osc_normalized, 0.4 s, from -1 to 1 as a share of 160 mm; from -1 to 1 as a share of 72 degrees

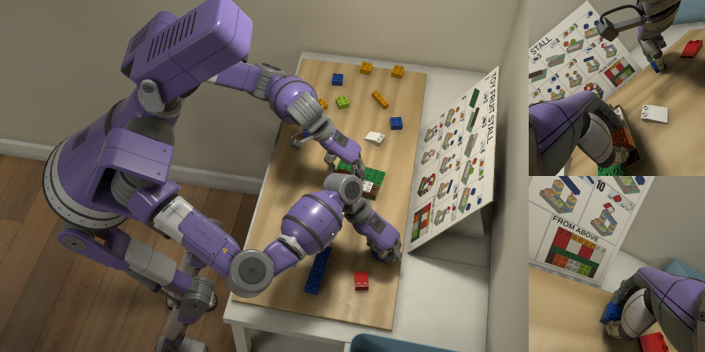R 619 -154 33, 0 0 -100, 89 -45 0, 25, tips 15 28 124, 24 68 125, 6 68 125, -10 42 56. L 520 51 64, 1 1 -100, -97 24 0, 28, tips 15 -24 124, 24 -67 125, 7 -67 125, -10 -43 56. Base. Camera 507 -1076 1498, -10 61 -79, 99 10 -5

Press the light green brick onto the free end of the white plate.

[0.000, 0.000, 0.000, 0.000, 0.000, 0.000, 0.78, 0.000, 0.000, 0.000, 0.000, 0.000, 0.000, 0.000, 0.000, 0.000, 0.000, 0.000, 0.000, -0.002, 0.037, 0.148, 0.000, 0.000, -0.014, 0.22, -0.002, 0.048, 0.002, 0.000, -0.044, 0.001, 0.001, -0.038, 0.003, 0.000, 0.001, 0.010, 0.000, 0.000, 0.000]
